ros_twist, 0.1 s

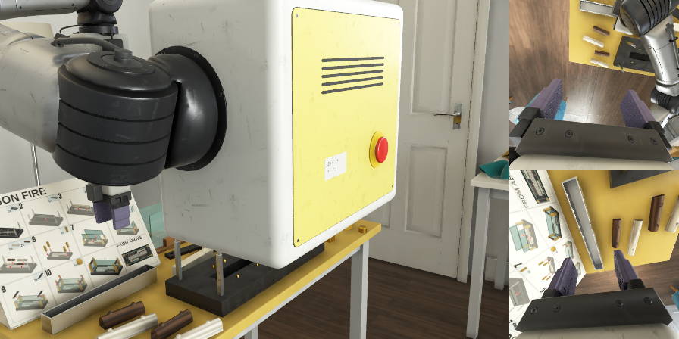R 575 -121 1010, 0 -1 -100, -100 5 0, 60. L 447 -44 1313, 0 0 -100, 0 -100 0, 94. Base. Camera -336 508 1369, 60 -77 -23, -79 -61 -3

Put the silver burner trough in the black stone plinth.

right_twist: {linear: {x: 0.066, y: 0.055, z: -0.227}, angular: {x: 0.02, y: 0.07, z: 0.22}}
right_gripper: {position: 0.060}
left_twist: {linear: {x: 0.000, y: 0.000, z: 0.000}, angular: {x: 0.00, y: 0.00, z: 0.00}}
left_gripper: {position: 0.094}
cmd_vel: {linear: {x: 0.000, y: 0.000}, angular: {z: 0.00}}
